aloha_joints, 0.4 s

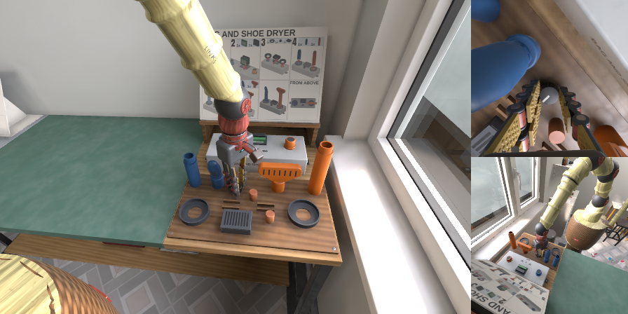R joints 15 31 34 85 0 30 -82, 593 -150 3, 0 0 -100, 93 -37 0, 26. Torso joints 271. Base. Camera 182 -359 517, 67 34 -66, 42 -91 -5
[0.260, 0.537, 0.602, 1.478, -0.009, 0.522, -1.439, 0.20, 0.271, 0.000, 0.000, 0.000]

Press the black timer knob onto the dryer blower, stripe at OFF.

[0.259, 0.505, 0.592, 1.494, -0.008, 0.548, -1.440, 0.12, 0.271, 0.000, 0.000, 0.000]
